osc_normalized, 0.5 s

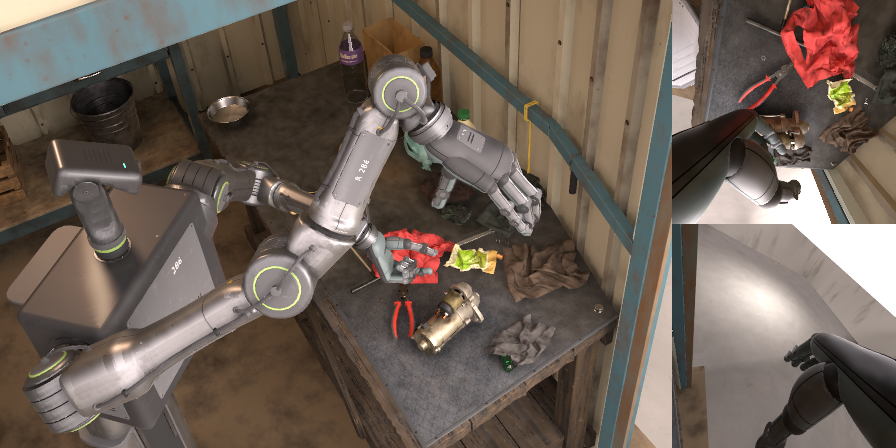R 703 97 846, 0 0 -100, 100 0 0, 114, tips 18 -13 147, 25 124 148, 5 125 149, -15 125 145, -33 123 122. L 474 519 221, 96 21 -21, 20 8 98, 28, tips 18 -24 148, 18 -89 149, 7 -52 88, -12 -47 79, -26 -46 71. Camera 902 -801 1727, -32 64 -70, 94 33 -13

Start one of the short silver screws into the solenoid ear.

[-0.001, -0.001, 0.000, 0.000, 0.000, 0.000, -1.00, 0.000, 0.000, 0.000, 0.000, 0.000, 0.000, 0.000, 0.000, 0.000, 0.000, 0.000, 0.000, 0.000, 0.000, 0.000, -0.044, -0.006, -0.245, -0.014, -0.080, 0.314, 0.88, -0.004, -0.052, -0.006, 0.001, 0.060, -0.005, 0.000, 0.000, 0.000, 0.000, 0.000, 0.000, 0.000, 0.000, 0.000]
